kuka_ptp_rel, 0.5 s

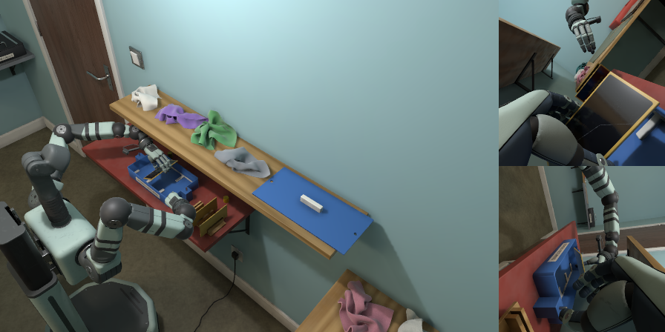R joints 170 11 -35 117 -77 -34 -85, 413 -198 939, 49 29 -82, -12 96 26, 27, tips 13 19 104, 18 59 105, 3 59 105, -10 59 102. L joints 124 41 59 91 6 -48 -83, 513 52 895, 2 -43 -90, -3 90 -43, 66, tips 12 0 106, 17 -79 106, 3 -78 106, -11 -78 102. Torso joints 487. Base. Camera -137 -1096 2116, 53 50 -69, 69 -72 1

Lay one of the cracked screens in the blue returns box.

R: PTP_REL {A1 -2.06, A2 -6.41, A3 -1.87, A4 -3.63, A5 5.51, A6 -2.61, A7 0.48}
R: GRIP(27.3)
L: PTP_REL {A1 4.98, A2 -0.38, A3 -7.74, A4 -2.81, A5 4.12, A6 -5.79, A7 -5.13}
L: GRIP(51.2)
L: SET_thumb({thumb_x 0.8, thumb_y 1.1, thumb_z -0.1})
L: SET_index({index_x 0.0, index_y 1.1, index_z 0.1})
